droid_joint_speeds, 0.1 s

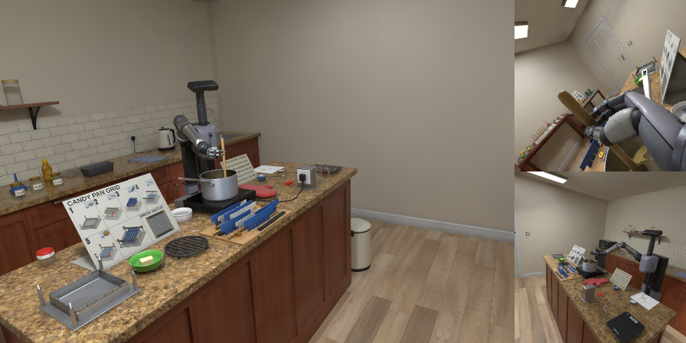R joints 129 24 12 75 -5 30 70, 751 -255 295, 86 50 -6, 50 -86 -3, 10, tips 13 24 105, 21 46 105, 4 47 105, -9 37 46. Torso joints 827. Base. Camera 2352 -1130 657, -80 54 -26, 58 81 -8

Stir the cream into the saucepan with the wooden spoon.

[-0.40, 0.08, 0.21, -0.75, -0.28, -0.40, 0.11, 1.00, 0.000, 0.000, 0.000, 0.000, 0.000, 0.000, 0.000, 0.000, 0.000, 0.000, 0.000, 0.000, 0.001, 0.000, 0.000, 0.00]
